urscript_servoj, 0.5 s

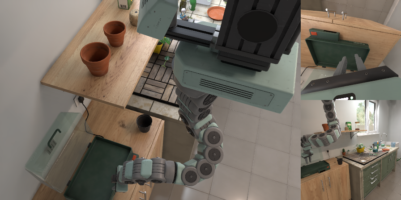R joints -54 -4 -30 33 -66 -27 -6, 373 236 172, 38 1 -92, -36 92 -14, 31. Torso joints 552. Base. Camera 46 603 1510, 21 -55 -81, -94 -35 0
servoj([-0.9478, -0.0666, -0.5205, 0.5811, -1.1456, -0.4627, -0.0992])
rq_move(184)
set_torso([0.552])
set_base([0.000, 0.000, 0.0000])

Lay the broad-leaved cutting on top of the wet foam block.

servoj([-1.0603, -0.0869, -0.5101, 0.5799, -1.0880, -0.4643, 0.2960])
